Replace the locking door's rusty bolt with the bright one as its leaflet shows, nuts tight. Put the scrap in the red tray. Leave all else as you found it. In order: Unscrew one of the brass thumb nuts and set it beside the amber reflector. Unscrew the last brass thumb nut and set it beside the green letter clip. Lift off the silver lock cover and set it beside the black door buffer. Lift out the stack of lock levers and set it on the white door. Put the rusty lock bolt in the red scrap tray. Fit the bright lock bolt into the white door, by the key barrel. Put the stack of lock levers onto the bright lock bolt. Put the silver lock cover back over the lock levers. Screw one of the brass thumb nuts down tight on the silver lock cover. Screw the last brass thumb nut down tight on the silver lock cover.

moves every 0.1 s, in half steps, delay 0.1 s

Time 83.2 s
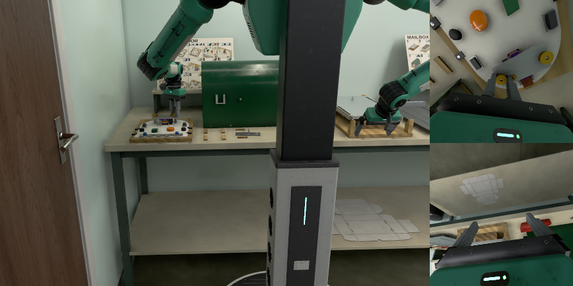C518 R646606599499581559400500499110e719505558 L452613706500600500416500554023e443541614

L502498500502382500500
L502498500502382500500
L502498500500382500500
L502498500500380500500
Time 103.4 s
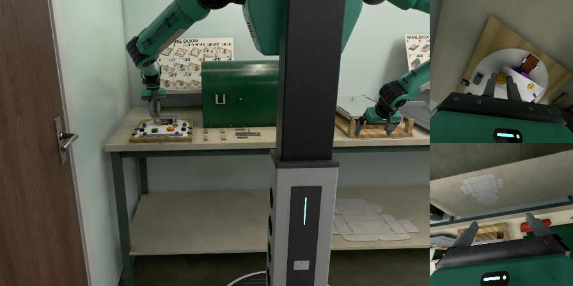C518 R646606599499581559400500499110e719505558 L427613706500600500593500536023e432528617

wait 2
L500498498500452500500
L500498498500404500500e506504501
L500498498502382500500
L500498498500382500500
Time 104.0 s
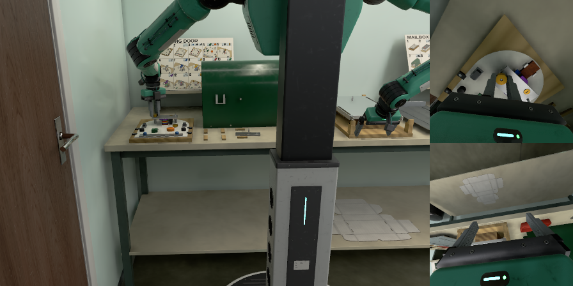C518 R646606599499581559400500499110e719505558 L427613706500600500577500564023e433529617

L500498498500382500500
L500498498500382500500
L500498498500380500500
L500498498500380500500
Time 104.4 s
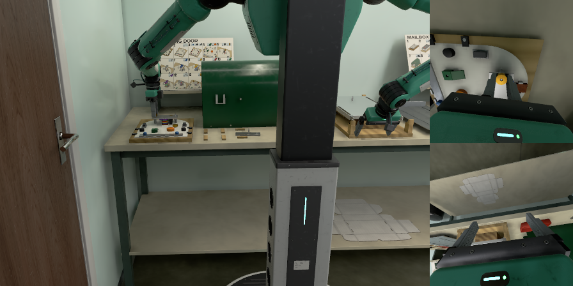C518 R646606599499581559400500499110e719505558 L427613706500600500502500600023e434531616

L500498498500382502500
L500498498500382502500e510508502
L500498498500380500500
L500498498500382500500
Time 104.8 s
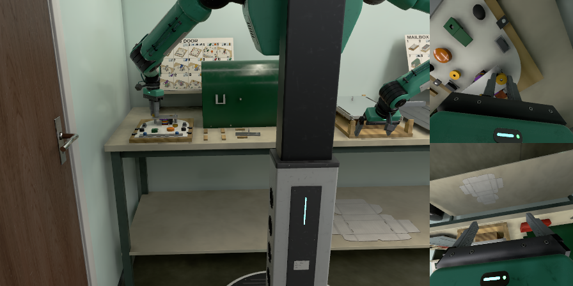C518 R646606599499581559400500499110e719505558 L427613706500600500425500567023e436533616

L502498498500382500500
L502498498500382500500
L502498498500380500500
L502498498500380500500
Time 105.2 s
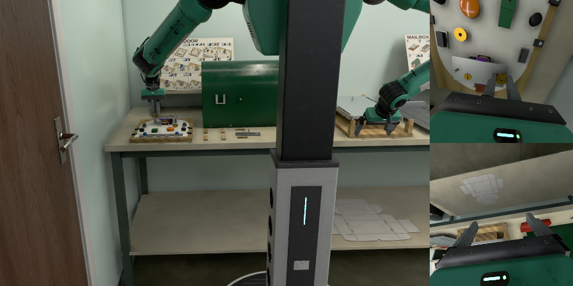C518 R646606599499581559400500499110e719505558 L427613706500600500401500487023e438536616

L502498498500382500500
L502498498500382500500e514510501
L502498498500382502500
L502498498500380502500
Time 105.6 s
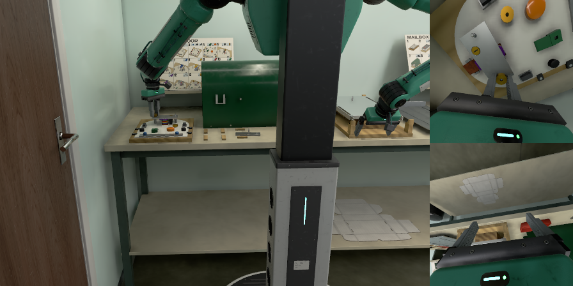C518 R646606599499581559400500499110e719505558 L427613706501600500445500417023e441539615

L502498498500382500500
L504498499500382500500
L504498499500382500500
L504498499500380500500
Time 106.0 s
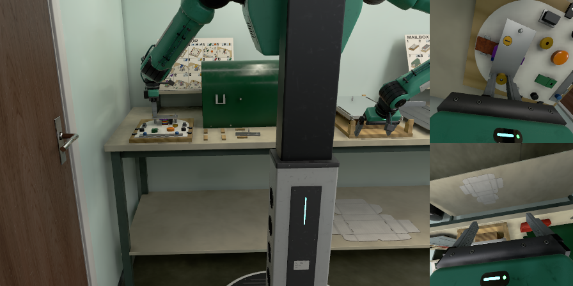C518 R646606599499581559400500499110e719505558 L427613705500600500527500404023e445542615

L504498499500380500500e521512506
L504498499500390500510
L504498499500430500500
hold
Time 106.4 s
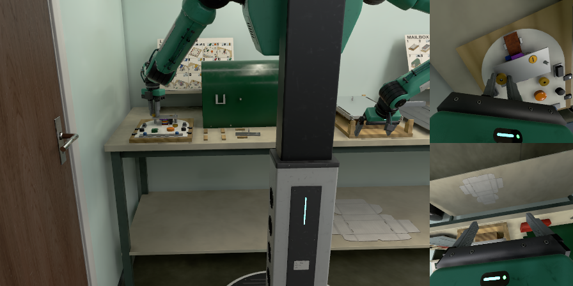C518 R646606599499581559400500499110e719505558 L427613705500600500590500456033e449545616

L500498498500496500500
L498498498500508500500
L498498498500548500500
L498498498500592500500
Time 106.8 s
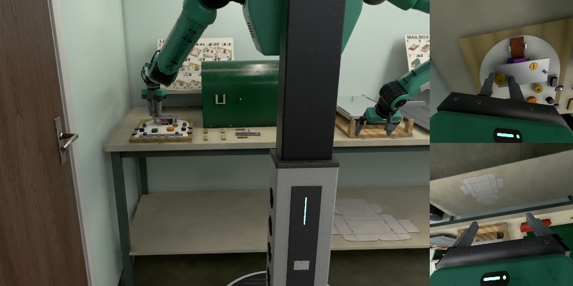C518 R647606599499581559400500499110e719505558 L427613706500600500593500463033e450545616

L500498498502614500500
L498498498502618498500
L498498498500618498500e475480501
L498496498500618500500
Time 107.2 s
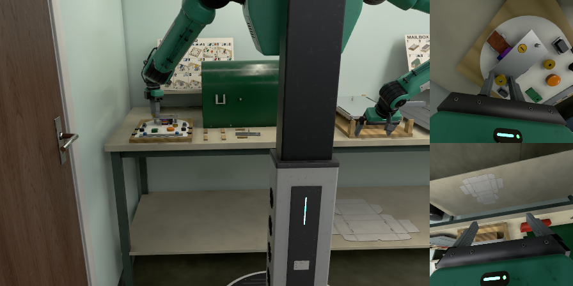C518 R647606599499581559400500499110e719505558 L427613705500600500537500407033e445542615

L500498498500618500500
L500498498500618500500
L500498498500620500500
L498498498500620498500
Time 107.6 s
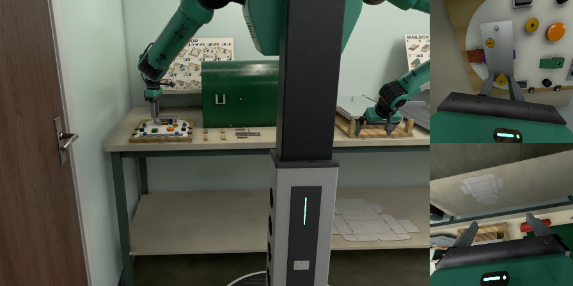C518 R646606599499581559400500499110e719505558 L427613706500600500464500407033e442540615

L500498498500618498500
L498496498500618500500
L498498498500618500500
L500498498500620500500e486478508
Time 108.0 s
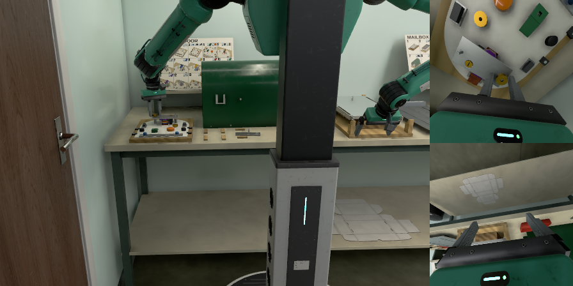C518 R646606599499581559400500499110e719505558 L427613705500600500403500477033e438537615

L500498498500620500500
L498496498500618500500
L501498496500618500500
L500498498500618500500
